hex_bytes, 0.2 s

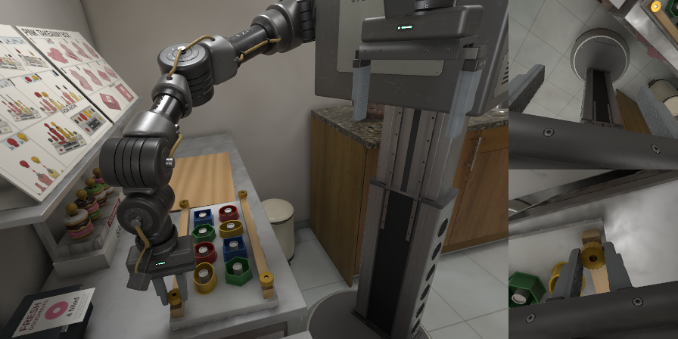R -193 439 370, 0 100 0, -98 0 -20, 26. L 184 111 350, 0 100 0, -61 0 79, 110. Base. Camera 506, -4 44 90, 100 8 0

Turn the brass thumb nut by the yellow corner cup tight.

80680A8008017FDCEBCCE800800800800800800000800800800
